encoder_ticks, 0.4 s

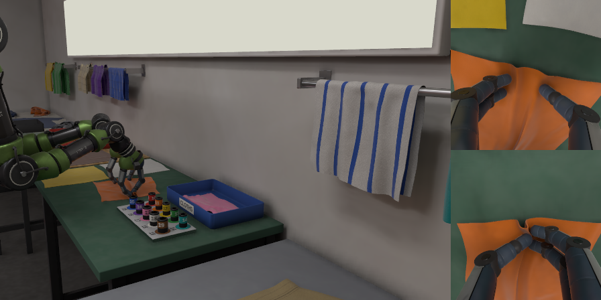R joints -20 3 104 -14 -70 -158, 524 -85 16, 0 0 -100, -100 2 0, 0, tips 0 0 143, 12 15 145, -12 10 146. L joints -16 6 100 -10 -68 -165, 553 104 18, 0 0 -100, 100 -3 0, 42, tips 0 28 146, 12 -28 147, -12 -35 147. Torso joints 647. Base. Camera 18 -1484 487, 53 82 -21, 84 -54 0
1819,2086,3227,1887,1256,246,0,0,0,143,12,15,145,-12,10,146,1866,2119,3189,1935,1280,170,42,0,28,146,12,-28,147,-12,-35,147,647,0,0,2048

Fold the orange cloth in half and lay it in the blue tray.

1819,2086,3222,1885,1259,247,0,0,3,142,12,14,145,-12,6,145,1869,2130,3170,1935,1288,169,21,0,18,146,12,-24,147,-12,-33,147,646,0,0,2048
